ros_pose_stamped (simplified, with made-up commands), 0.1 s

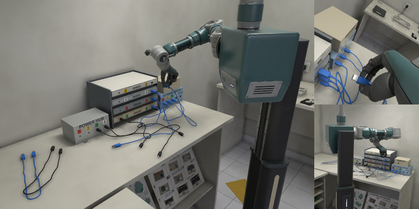R 237 -534 210, 13 -16 -98, -78 -63 0, 10, tips 15 34 124, 24 58 125, 6 59 125, -10 43 56, -22 42 51. Base. Camera 427 785 639, -10 -92 -38, -99 11 -1
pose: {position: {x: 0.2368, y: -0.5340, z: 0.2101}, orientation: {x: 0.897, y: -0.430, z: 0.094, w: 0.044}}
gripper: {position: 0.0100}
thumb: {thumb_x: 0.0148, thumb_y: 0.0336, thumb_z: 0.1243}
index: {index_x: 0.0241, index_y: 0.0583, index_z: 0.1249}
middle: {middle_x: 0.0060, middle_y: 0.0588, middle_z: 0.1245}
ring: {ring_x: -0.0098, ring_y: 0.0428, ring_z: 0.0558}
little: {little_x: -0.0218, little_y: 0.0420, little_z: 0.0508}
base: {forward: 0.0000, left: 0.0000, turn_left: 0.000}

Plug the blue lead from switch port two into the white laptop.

pose: {position: {x: 0.2396, y: -0.5368, z: 0.2098}, orientation: {x: 0.897, y: -0.430, z: 0.095, w: 0.044}}
gripper: {position: 0.0000}
thumb: {thumb_x: 0.0167, thumb_y: 0.0503, thumb_z: 0.1189}
index: {index_x: 0.0223, index_y: 0.0502, index_z: 0.1224}
middle: {middle_x: 0.0057, middle_y: 0.0506, middle_z: 0.1211}
ring: {ring_x: -0.0100, ring_y: 0.0424, ring_z: 0.0559}
little: {little_x: -0.0214, little_y: 0.0417, little_z: 0.0509}
